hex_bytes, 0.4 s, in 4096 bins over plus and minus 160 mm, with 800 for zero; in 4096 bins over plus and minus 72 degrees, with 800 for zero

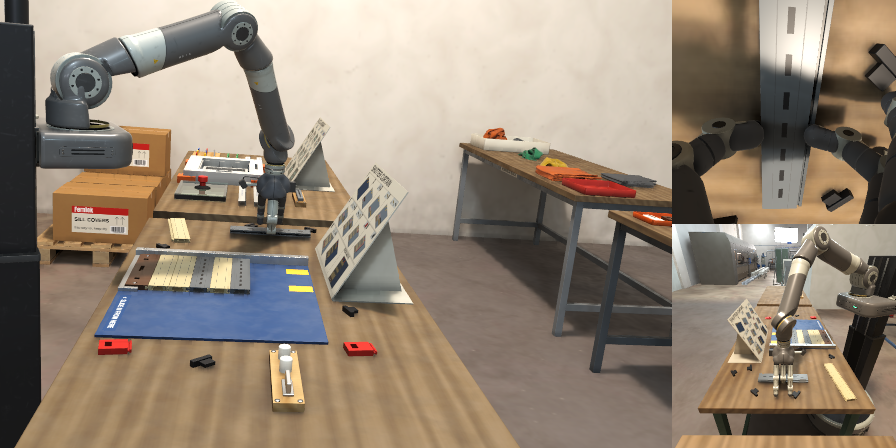R -152 525 2063, -1 100 5, -11 -6 99, 36, tips 0 -30 158, 30 99 174, 0 29 160, -30 105 172. Base. Camera 541, 2 23 97, 100 -9 0

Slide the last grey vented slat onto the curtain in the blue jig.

8705746397FE7DFA85DD58008008008007F28068008008008007C2821800800800
